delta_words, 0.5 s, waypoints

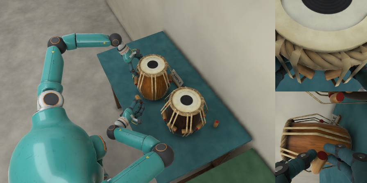R -48 996 625, 57 17 80, 11 95 -28, 14, tips 0 -16 146, 12 12 145, -12 17 147. L -50 955 843, 52 84 -17, -32 1 -95, 91, tips 0 52 146, 12 -54 146, -12 -58 146. Base. Camera 1919, -6 81 58, 100 7 0

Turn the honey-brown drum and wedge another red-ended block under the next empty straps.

R right 14 away 14 cw 4 close 14t500505498i500499500m500492497 L left 1 up 1 near 1 tipaway 0 open 35t500523500i500480501m500481500 B500500500
